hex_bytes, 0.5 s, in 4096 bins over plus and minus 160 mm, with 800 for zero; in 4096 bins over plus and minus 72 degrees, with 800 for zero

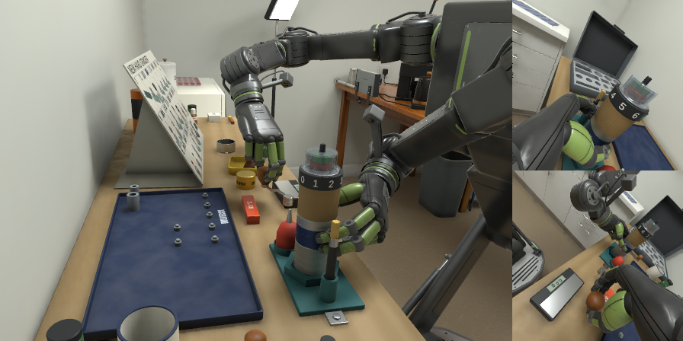R 28 283 751, 0 100 1, 43 1 -90, 27, tips 15 26 124, 24 68 125, 6 69 125, -10 40 63, -21 39 57. L 95 275 501, -89 38 -26, -29 0 96, 47, tips 14 -16 124, 24 -78 125, 6 -79 125, -10 -43 56, -22 -42 50. Base. Camera 350, 1 35 94, 100 -3 0

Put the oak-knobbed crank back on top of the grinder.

8027FE6E9800800800DED8008008008017F37FD7F67E78028027FE7C87FF8087D2800800800800800800A8F800800800800800800800800800800800800800800800800800800
